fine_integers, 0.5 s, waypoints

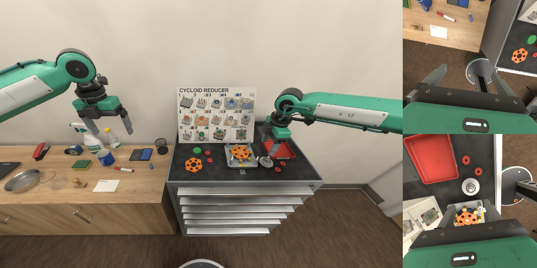R 540 -289 123, 1 1 -100, -100 1 -1, 68. L 510 304 238, 0 0 -100, 0 -100 0, 110. Base. Camera 139 -2 532, 76 -1 -64, -1 -100 0
54035,-28940,12348,-22010,22281,19,6782,50959,30448,23762,-31414,-8,28,11000,0,0,0

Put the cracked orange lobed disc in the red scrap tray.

56857,-20752,11884,-22107,22196,106,8521,51026,30610,23659,-31420,-6,21,11000,0,-3,-4
